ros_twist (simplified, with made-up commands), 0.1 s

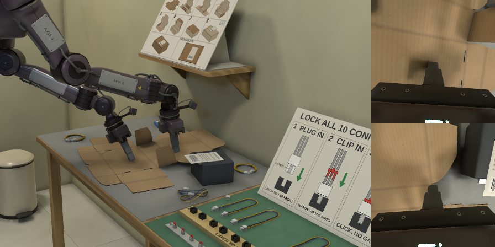R 601 -130 866, 19 0 -98, 0 -100 0, 0. L 465 -38 820, 35 -32 -88, 1 -94 35, 0. Base. Camera -37 -1549 1452, 41 86 -30, 91 -42 3

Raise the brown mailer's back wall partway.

right_twist: {linear: {x: -0.097, y: -0.004, z: 0.084}, angular: {x: 0.00, y: -0.22, z: 0.00}}
right_gripper: {position: 0.000}
left_twist: {linear: {x: 0.000, y: 0.000, z: 0.000}, angular: {x: 0.00, y: 0.00, z: 0.00}}
left_gripper: {position: 0.000}
cmd_vel: {linear: {x: 0.000, y: 0.000}, angular: {z: 0.00}}
